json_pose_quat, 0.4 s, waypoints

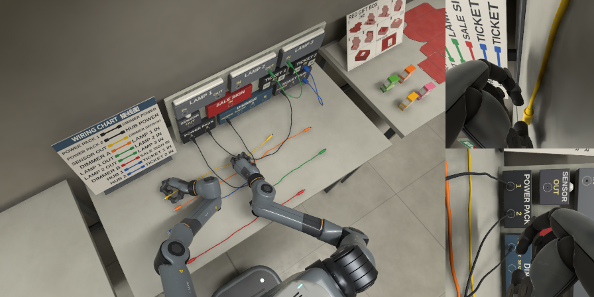R 581 -242 89, 53 -58 -61, 83 52 23, 10, tips 18 28 108, 26 65 109, 6 44 75, -13 40 67. L 636 115 15, -6 80 -60, -95 -23 -22, 10, tips 17 -28 108, 26 -65 109, 6 -44 74, -13 -40 67. Base. Camera 189 103 1279, 37 -22 -90, -51 -86 0
{"right": {"position": [0.581, -0.242, 0.089], "rotation": [0.424, 0.477, 0.761, -0.116], "gripper": 0.010, "thumb": [0.018, 0.028, 0.108], "index": [0.026, 0.065, 0.109], "middle": [0.006, 0.044, 0.075], "ring": [-0.013, 0.040, 0.067]}, "left": {"position": [0.636, 0.115, 0.015], "rotation": [0.346, -0.733, 0.514, 0.281], "gripper": 0.010, "thumb": [0.017, -0.028, 0.108], "index": [0.026, -0.065, 0.109], "middle": [0.006, -0.044, 0.074], "ring": [-0.013, -0.040, 0.067]}, "base": [0.000, 0.000, 0.000]}

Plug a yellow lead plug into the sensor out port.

{"right": {"gripper": 0.009, "index": [0.025, 0.065, 0.108], "middle": [0.006, 0.044, 0.074], "ring": [-0.013, 0.041, 0.066]}, "left": {"position": [0.636, 0.117, 0.002], "rotation": [0.345, -0.735, 0.512, 0.280]}}
